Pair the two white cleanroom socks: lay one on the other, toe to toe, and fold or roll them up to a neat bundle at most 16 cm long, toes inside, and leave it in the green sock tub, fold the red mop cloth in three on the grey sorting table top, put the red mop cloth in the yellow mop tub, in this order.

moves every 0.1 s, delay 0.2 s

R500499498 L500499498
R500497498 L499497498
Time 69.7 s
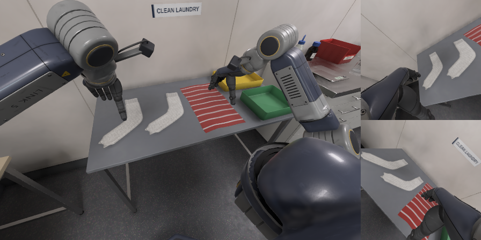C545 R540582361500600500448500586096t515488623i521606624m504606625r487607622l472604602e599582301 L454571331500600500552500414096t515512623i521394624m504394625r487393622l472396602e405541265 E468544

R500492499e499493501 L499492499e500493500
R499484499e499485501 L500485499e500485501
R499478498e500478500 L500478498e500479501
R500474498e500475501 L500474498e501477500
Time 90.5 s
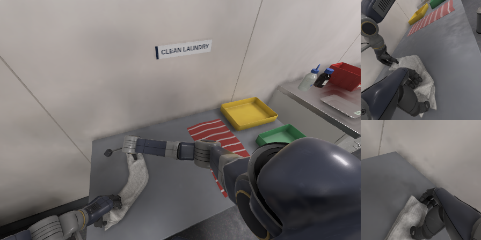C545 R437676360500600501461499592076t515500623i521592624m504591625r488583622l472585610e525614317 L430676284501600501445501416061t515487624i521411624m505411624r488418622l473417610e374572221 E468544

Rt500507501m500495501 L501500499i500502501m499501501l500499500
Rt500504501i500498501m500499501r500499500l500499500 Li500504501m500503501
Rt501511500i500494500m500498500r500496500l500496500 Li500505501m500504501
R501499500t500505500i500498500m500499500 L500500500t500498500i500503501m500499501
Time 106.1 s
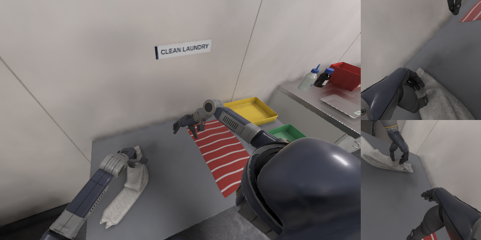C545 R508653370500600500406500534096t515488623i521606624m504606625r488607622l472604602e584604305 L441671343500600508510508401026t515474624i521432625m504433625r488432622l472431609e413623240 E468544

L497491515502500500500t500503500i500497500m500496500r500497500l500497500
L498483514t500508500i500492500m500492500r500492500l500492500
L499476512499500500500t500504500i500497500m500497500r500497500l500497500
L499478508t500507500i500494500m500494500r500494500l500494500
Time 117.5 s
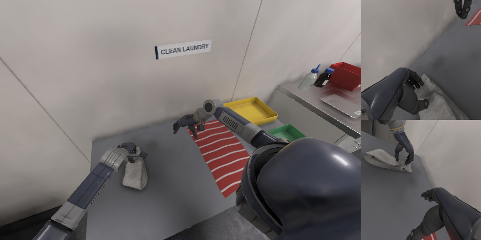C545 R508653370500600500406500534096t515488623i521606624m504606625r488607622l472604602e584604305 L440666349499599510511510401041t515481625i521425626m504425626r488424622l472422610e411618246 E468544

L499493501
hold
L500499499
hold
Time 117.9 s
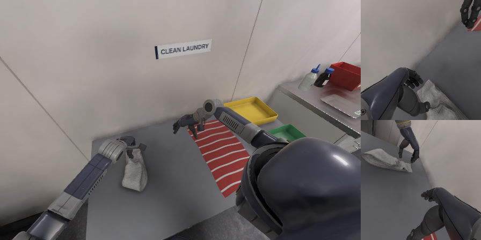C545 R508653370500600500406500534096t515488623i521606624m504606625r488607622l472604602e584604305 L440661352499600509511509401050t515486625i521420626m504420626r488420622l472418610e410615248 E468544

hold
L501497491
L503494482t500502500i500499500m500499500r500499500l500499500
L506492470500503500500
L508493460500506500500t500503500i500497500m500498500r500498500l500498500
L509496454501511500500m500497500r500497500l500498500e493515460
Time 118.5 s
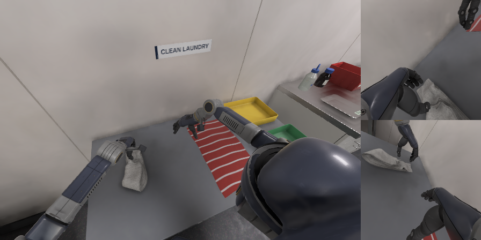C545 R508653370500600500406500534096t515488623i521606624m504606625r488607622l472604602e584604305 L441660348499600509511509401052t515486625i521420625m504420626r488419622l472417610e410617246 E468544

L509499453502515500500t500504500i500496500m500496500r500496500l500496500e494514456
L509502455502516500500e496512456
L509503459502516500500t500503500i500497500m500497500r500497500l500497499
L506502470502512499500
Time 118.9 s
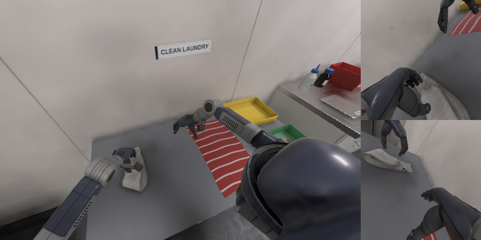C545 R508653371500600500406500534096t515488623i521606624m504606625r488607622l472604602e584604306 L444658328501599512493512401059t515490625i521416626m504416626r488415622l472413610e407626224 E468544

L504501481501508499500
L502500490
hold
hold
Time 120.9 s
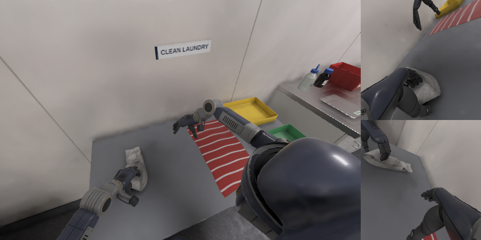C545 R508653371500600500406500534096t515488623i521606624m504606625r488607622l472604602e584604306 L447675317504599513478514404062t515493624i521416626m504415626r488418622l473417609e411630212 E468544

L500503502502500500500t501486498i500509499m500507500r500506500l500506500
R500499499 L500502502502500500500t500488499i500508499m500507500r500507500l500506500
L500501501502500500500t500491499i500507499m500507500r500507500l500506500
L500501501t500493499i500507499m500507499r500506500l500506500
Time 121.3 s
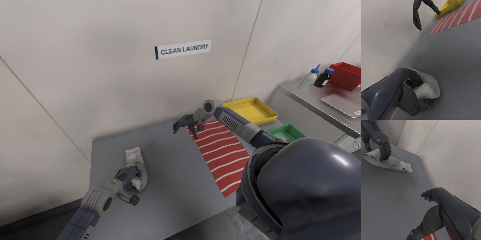C545 R508653371500600500406500534096t515488623i521606624m504606625r488607622l472604602e584604306 L447675318504599515477515404035t516474623i521426625m504422625r488423622l472422609e412630212 E468544

L500501501501500499500t500494499i500507500m500506500r500506500l500506500
L500501501t500495499i500506500m500505500r500505500l500505500
L500501501501500500500t500495499i500506499m500505500r500504500l500504500
L500501501t500495499i500506499m500505500r500505500l500504500
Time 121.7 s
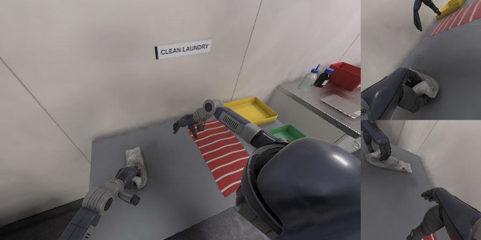C545 R508653371500600500406500534096t515488623i521606624m504606625r488607622l472604602e584604306 L447675319504598517477517404021t516467622i521432624m504429624r488430622l472428609e412631212 E468544

L500501501m500504500l500504500
L500501501500500500500t500496499i500505499m500504499r500504500
L500501501t500495499i500505499m500504499r500503499l501503500
L500501501501500500500m500503500
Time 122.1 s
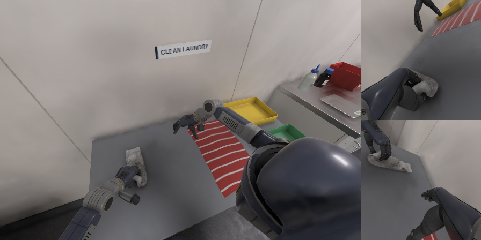C545 R508653371500600500406500534096t515488623i521606624m504606625r488607622l472604602e584604306 L448675320504598518477519404012t516463621i521437624m504434624r488435622l472434609e412631213 E468544

L500501501t500495499m500503500r500502500l500502500
L500501501i500504499m500503500r500503500l500502500
L500501501500500500500t500494499
L500499500i500504499l500502500
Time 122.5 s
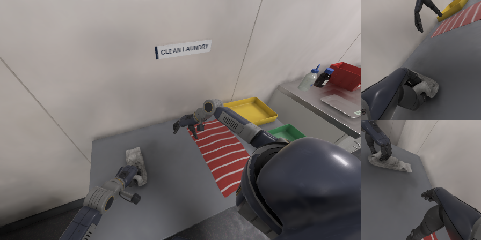C545 R508653371500600500406500534096t515488623i521606624m504606625r488607622l472604602e584604306 L448675321505598519477520405009t516462621i521439624m504437624r488438621l473437609e412631213 E468544

L500498500t500494498i499504499m500502500
L500495500t500493498i499505499m500503500r500502500l500502500
L500492500
L500489500i500506499
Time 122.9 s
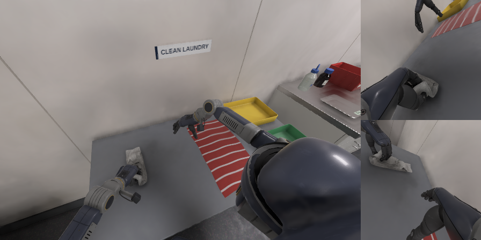C545 R508653371500600500406500534096t515488623i521606624m504606625r488607622l472604602e584604306 L448675322505598519477520405007t517461622i521439624m504439624r488440622l472439609e412630214 E468544

L500488500t500492497m500503499r500502500l500501500e494496504
L500489500i500507498l500501500e494496504
L500492500i500507498m500503499r500502500l500502500
L500496500
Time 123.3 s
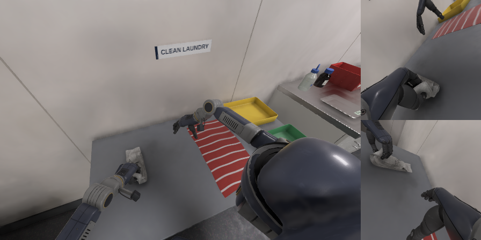C545 R508653371500600500406500534096t515488623i521606624m504606625r488607622l472604602e584604306 L448671322505598519477520405006t517461622i521440625m504440624r488442622l472440609e411630215 E468544

hold
hold
Lt500491497
hold
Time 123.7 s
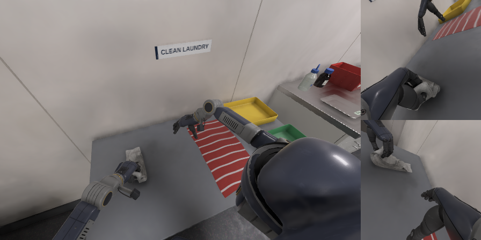C545 R508653371500600500406500534096t515488623i521606624m504606625r488607622l472604602e584604306 L448669323505598519477520405006t517461622i521440625m504440624r487443622l472442609e410629216 E468544

Lm500503499
Lr500501500
hold
L500499499i500507498
L499498500500497500500
L498496502499494500500
L498494505498491500500
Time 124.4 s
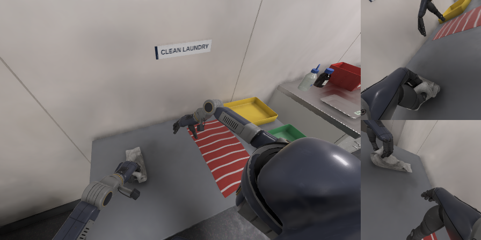C545 R508653371500600500406500534096t515488623i521606624m504606625r488607622l472604602e584604306 L448669323504598519478520405006t517461622i521440625m504441624r487444622l472442609e411630216 E468544

L497492508497487500500t500490497
L496489513497484500500
L495487518497483500500l500501500
L493486524497483500500i499507498m501503499r500502499
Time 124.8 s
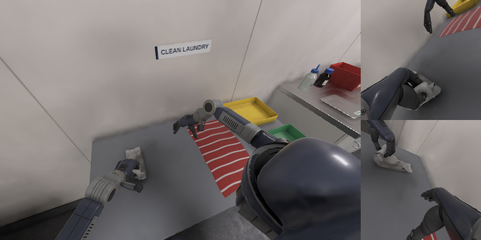C545 R508653371500600500406500534096t515488623i521606624m504606625r488607622l472604602e584604306 L447666326502599516494516402006t516461623i521440625m504441624r487444622l472442609e415631221 E468544

L492487528497483500500
L491490529497483500500m500504499
L490494528497483500500i500508498r500501500
L489499524497483499500t501489496
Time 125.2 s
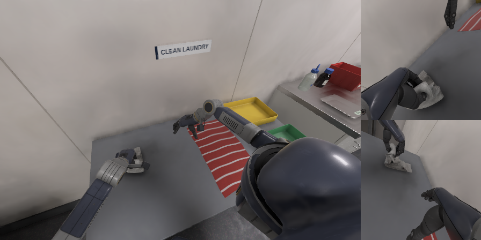C545 R508653371500600500406500534096t515488623i521606624m504606625r488607622l472604602e584604306 L445662336499599512516512402006t516461623i521440625m504441624r487444622l472443609e415627234 E468544

L489503520497483499500r500501500l500501500e506484530
L490508516497483499500r500502500
L491512513498483498500i499508497m501504499
L494514510498484498500
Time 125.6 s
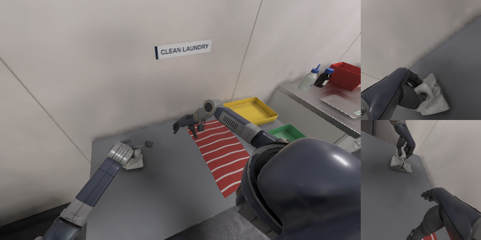C545 R508653370500600500406500534096t515488623i521606624m504606625r488607622l472604602e584604305 L440661348498600505544505410006t515462623i521441625m504441625r487445622l472444609e419619251 E468544

L495513507498485499500
L496510505499489500500t501490497i500507498
L496506504500494500500m500503499
L497503504501498501500t501494498i500504499m500502499r500499499l500498500
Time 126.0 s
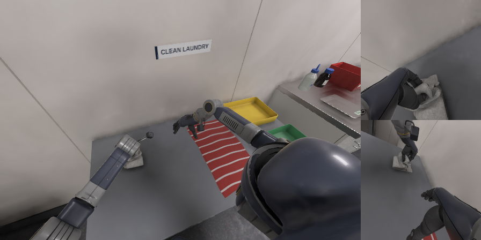C545 R508653370500600500406500534096t515488623i521606624m504606625r488607622l472604602e584604305 L438667352500600501562501421005t515462623i521441625m504442625r487445622l472444609e423616256 E468544

L496500505502499501500t501501500i500499500m500498500r500494500l500494501
L496499505502500502500t500509501i500494500m500493500r500490500l501492500
L497499505502500502500t500507501i500496500m500496500r501493500l500492500
L496499506503500502500t500512501i500491500m499492500r501491499l500490500
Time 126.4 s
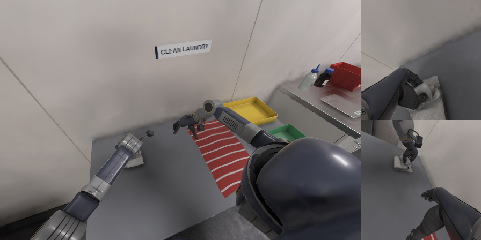C545 R508653370500600500406500534096t515488623i521606624m504606625r488607622l472604602e584604305 L436669354499600502566502425007t515463623i521441625m504441625r487443622l472442609e425615259 E468544

L495499507503500502500t500506500i500496500m500497500r500496500l500495500
L495499507502500502500t500508500i500493500m500493500r500492500l500492500
L495498508503500502500t500502500i500498500m500497500r500497500l500497500
L494494509503500502500t500506500i500493500m500493500r500493500l500492500
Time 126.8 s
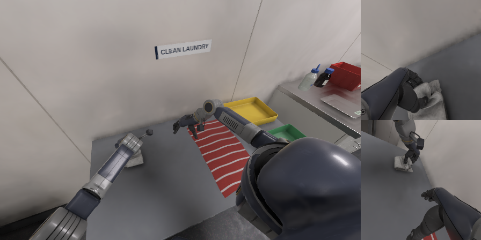C545 R508653370500600500406500534096t515488623i521606624m504606625r488607622l472604602e584604305 L434669358495600505566507425027t515475624i521432625m504433625r488433622l472431609e426613261 E468544

L494490509t500503500i500497500m500497500r500497500l500497500
L494482509500500500500t501508500i500492500m500492500r500492500l500492500
L494477508499500499500t501503500i500497500m500497500r500497500l500497500
L496480505t500506500i500494500m500494500r500494500l500494500
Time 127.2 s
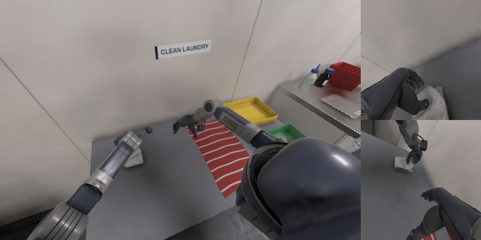C545 R508653370500600500406500534096t515488623i521606624m504606625r488607622l472604602e584604305 L432666363493599508566511425038t514480624i521426625m504427625r488426622l472424609e427610264 E468544

L497486503499500499500
L498492501
hold
hold
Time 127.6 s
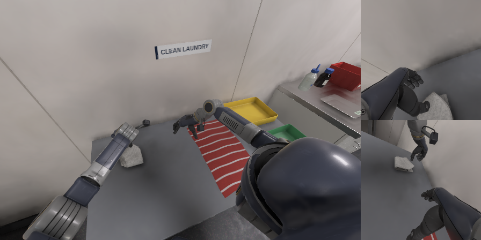C545 R508653370500600500406500534096t515488623i521606624m504606625r488607622l472604602e584604305 L430659365494600507566509425050t515485624i521421625m504421625r488420622l472418609e427607266 E468544

L500499497
R497499498500499500500 L497498491500502500500m500499500r500499500l500499500
R495499497500497500500 L492496484500503500500t500502500i500498500m500498500r500498500l500498500e484508487
R491499496500495500500e496496508 L486493472499505499500e475514476
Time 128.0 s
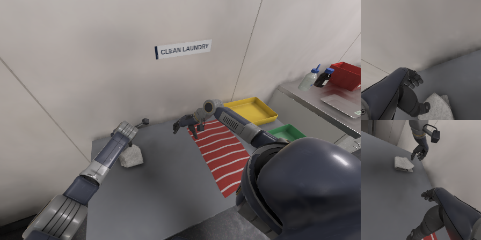C545 R508653370500600500406500534096t515488623i521606624m504606625r488607622l472604602e584604305 L430658365495600506566508425052t515487624i521420625m504420625r488419622l472417609e426607266 E468544

R487499496500493500500 L481490461498508498500t500503500i500497500m500497500r500497500l500498500e471520465
R485499495500492500500 L478489454498509498500m500498500e473522459
R484499494500492500500 L477489452497509498500t500503500i500497500m500497500r500497500l500497500e478520457
R484499495501492500500 L478488452497510499500e483517457
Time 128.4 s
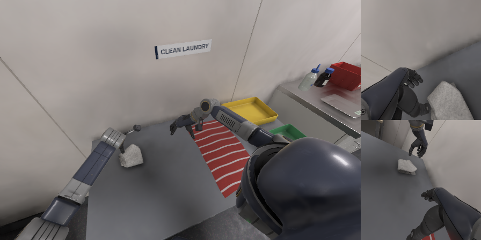C545 R504653369500600500403500526096t515488623i521606624m504606625r488607622l472604602e582603308 L423655352497600505558506419057t515489624i521417625m504417625r487417622l472415609e416614255 E468544

R484500495501492500500 L478488452497510499500t500503500i500497500m500498500r500498500l501498500e487514458
R482500494500492500500 L478489452497510498500e491513458
R478500493500492500500 L477490453498509498500t500502500i500498500m500498500r500498500l500498500e494512460
R469499491500491500500 L478493455498509499500
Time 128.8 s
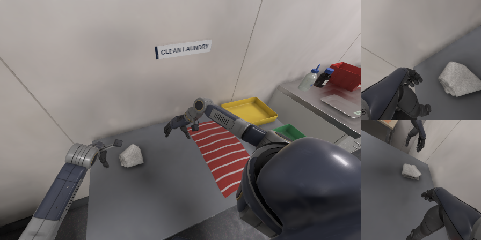C545 R496653368500600500401500512096t515488623i521606624m504606625r488607622l472604602e577602313 L413650330499600502545502411063t515492624i521414625m504415625r487414622l473411609e408624231 E468544

R460499489500490501500 L480495458498509500500t500502500i500498500m500498500r500498500
R453500488500490501500 L480497459499508500500m500498500r500498500
R450501486500490501500e464496519 L481498459499508500500t500502500i500498500m500498500r500498500l500497499
R449500486500490501500e462494518 L482497460500508499500
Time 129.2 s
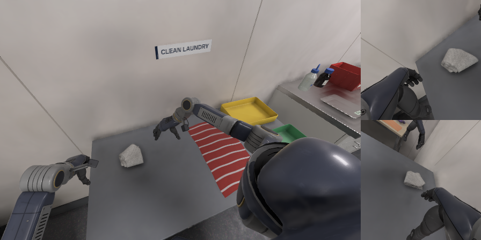C545 R479653364499600500400499498096t515488623i521606624m504606625r488607622l472604602e566602320 L403647311500600501533501406067t515494624i521412626m504412625r487412622l472412609e409629215 E468544

R449499486500490501500e458495515 L482497460500508499500t500502500i500498500m500498500r500498500l500497499
R449500486501490501500e455495512 L481498460499508500500
R450500486501490501500e454494509 L482498461499508500500t500502500i500498500m500498500r500498500l500498499
R452500487500490501500e453494506 L483498462500508500500
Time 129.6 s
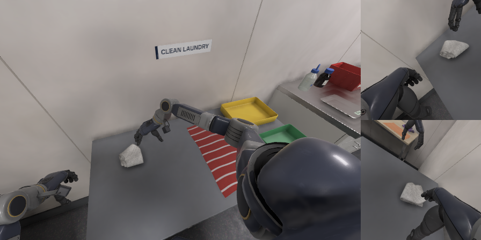C545 R459653359499600499401499484096t515488623i521606624m504606625r488607622l472604602e554600326 L396646297501600501523501403070t515495624i521410626m504411625r487410622l472409608e414632205 E468544

R456500488500491501500e455493503 L484498465500507500500t501502500
R467500491501494501500 L489498474499505500500m500499500r500499500
R480499494501496501500 L494498484499503500500
R492499497 L498499492
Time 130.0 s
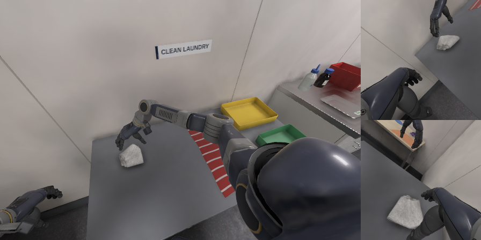C545 R439654355498600499405498470096t515488623i521606624m504606625r488607622l472604602e534597330 L389645282500600501512501401073t515497624i521409626m504409625r487409622l473410609e420633197 E468544

hold
hold
hold
hold
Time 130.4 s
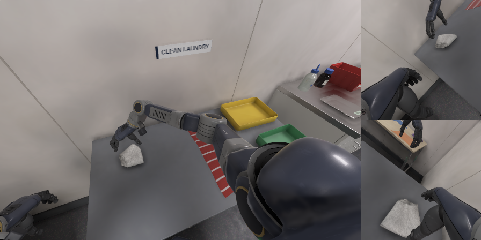C545 R436654354498600500405498468096t515488623i521606624m504606625r488607622l472604602e528596330 L387645279501600500510500401074t515498624i521409626m504409625r487408622l473410609e421633195 E468544

hold
R502499499
L501499500
hold
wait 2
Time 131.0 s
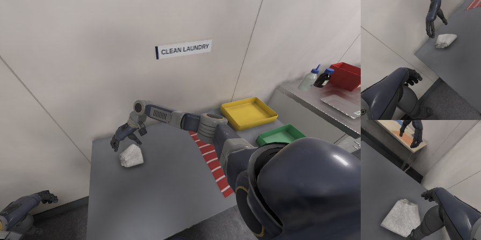C545 R436654354498600500405498468096t515488623i521606624m504606625r488607622l472604602e529597330 L387645279500600500511500401074t515498624i522409626m504409625r487408622l473410609e420633195 E468544

Rt500499500i500501500
Rt500494497i500508496m500505497r500501499l500501499
Rt500486492i500519489m500511493r500507495l500505497
Rt502480487i500522485m500519487r500515490l500509494
Rt504482486m500519486r500516489l498518485
Rt500489490i500509491r500516488l498517484
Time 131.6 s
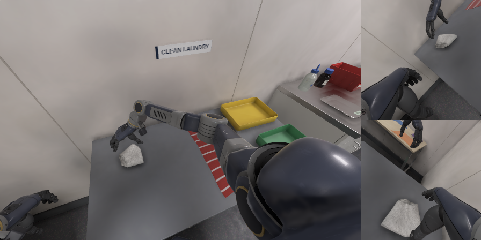C545 R436654354498600500405498468096t516478618i521616620m504614621r487611619l472605602e529597330 L387645279501600500511500401074t515498624i521409626m504409625r487408622l473410609e420633195 E468544

Rt501495495i500504495m500506495
Rt496499498r500506495l499505493
Rt498500500
R501502499t498501501i500499501m500499501r500499500l500500499
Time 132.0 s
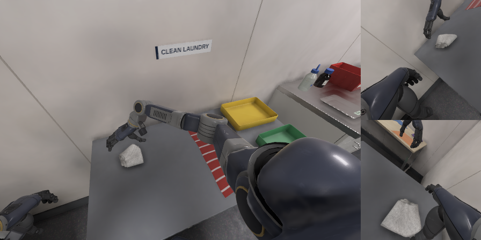C545 R436654354498600500405498468096t517464606i521629608m504630609r487630606l470624585e529597330 L387645279501600500511500401074t515498624i521409626m504409625r487408622l473410609e420633195 E468544

R500508498r500499501l500501499
R498517496r500497503l500499501
R497526494t500505503i500496502m500498501
R497531494t500502501i500498501m500499500r500497502
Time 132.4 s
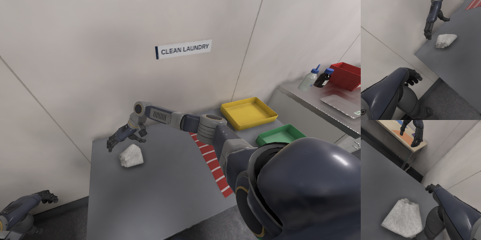C545 R435658353498600500405498468096t515464607i521629608m504629609r487629606l470623586e527598329 L387645279501600500511500401074t515498624i521409626m504409625r487408622l473410609e420633195 E468544

R498532497t500504503i500497502m500499501
R500528498t500506504i500496502m500498501
R501523499t500510506i500494503m500497501
R501516499t500499500i500501500m500498502
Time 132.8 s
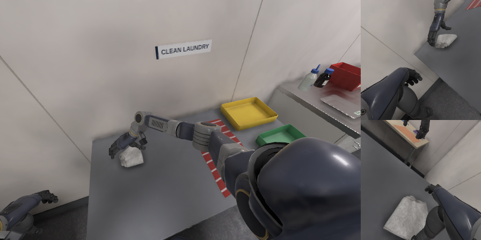C545 R434670352498600499405498468096t515468610i521626610m504628610r487626608l470622587e524603326 L387645279501600500511500401074t515498624i521409626m504409625r487408622l473410609e420633195 E468544

R501510499t500498499i500502499m500501500
R501505500t500494498i500502500m500499502r500498502l501499501
R501501499t500500501i500501500m500501500r500495504l501496504
R501499499500499500500t500502501i500499501m500499500
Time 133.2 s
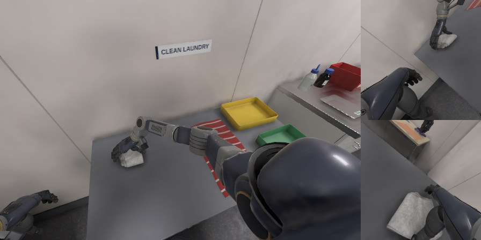C545 R434677352498600500405498468096t515470612i521624611m504626611r488626609l470622587e521605323 L387645279501600500511500401074t515498624i521409626m504409625r487408622l473410609e420633195 E468544

R501499499500498500500t500504502i500495504m500495504r500496504l501498502
R501499499500498500500t500508505i500489508m500489509r500496503l501494506
R501499499500498500500t500504504i500499500m500501500r500499501l500499502
Rt500503502i500498500m500500499r500498502l500497503
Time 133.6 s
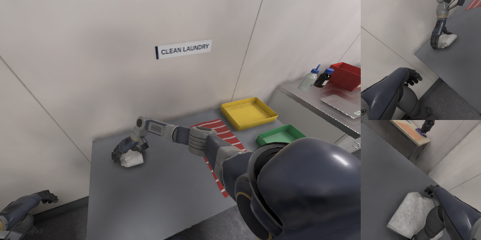C545 R434677352498600499406498466096t515472613i521622614m504623614r488621613l471618591e520605323 L387645279501600500511500401074t515498624i521409626m504409625r487408622l473410609e420633195 E468544

R501499499500498500500t500499500i500496503m500494504r500495503l500495504
Rt500507504i500491507m500488508r500488507l500490507
R501498500500499500500t500509505i500491507m500488508r500494504l500495504
R501498499500498501500t500510505i500488506m500488505r500490504l500494504
